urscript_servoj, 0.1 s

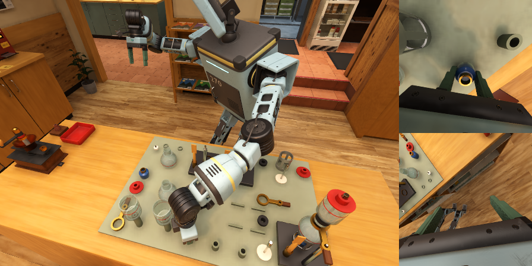R joints 96 64 -35 116 -80 112 -145, 422 -331 330, 22 21 -95, 30 -94 -14, 110. L joints 106 37 -105 40 -79 75 -18, 630 454 35, 1 1 -100, 34 94 1, 42. Torso joints 451. Base. Camera 738 690 750, -42 -60 -68, -82 58 -1
servoj([1.6719, 1.1173, -0.6170, 2.0164, -1.3964, 1.9468, -2.5330]) # right
rq_move(0) # right
servoj([1.8536, 0.6532, -1.8320, 0.6982, -1.3789, 1.3067, -0.3145]) # left
rq_move(157) # left
set_torso([0.451])
set_base([0.000, 0.000, 0.0000])

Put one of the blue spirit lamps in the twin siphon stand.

servoj([1.6716, 1.1186, -0.6162, 2.0177, -1.3955, 1.9466, -2.5327]) # right
servoj([1.8835, 0.6757, -1.8339, 0.7449, -1.3860, 1.3261, -0.2906]) # left
rq_move(180) # left
